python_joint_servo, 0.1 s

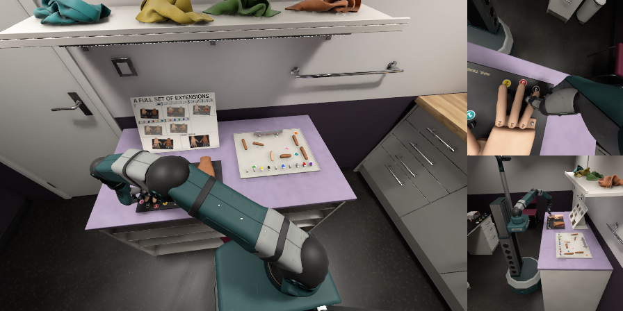R joints -57 61 61 57 -93, 430 508 62, 53 -29 -80, -69 41 -60, 0, tips 50 46 119, 21 49 122, 6 40 64. Torso joints 656. Base. Head -9 52. Camera 15 162 781, 61 -9 -78, -15 -99 0
arm.servo_j([-0.996, 1.061, 1.064, 0.996, -1.622])
arm.gripper.move(0.000)
arm.move_thumb(0.050, 0.046, 0.119)
arm.move_index(0.021, 0.049, 0.122)
arm.move_middle(0.006, 0.040, 0.064)
torso.move(0.656)
base.move(0.000, 0.000, 0.000)
head.move(-0.150, 0.902)

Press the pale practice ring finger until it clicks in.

arm.servo_j([-0.995, 1.036, 1.060, 1.026, -1.623])
arm.move_thumb(0.051, 0.038, 0.121)
arm.move_index(0.021, 0.049, 0.121)
head.move(-0.148, 0.901)
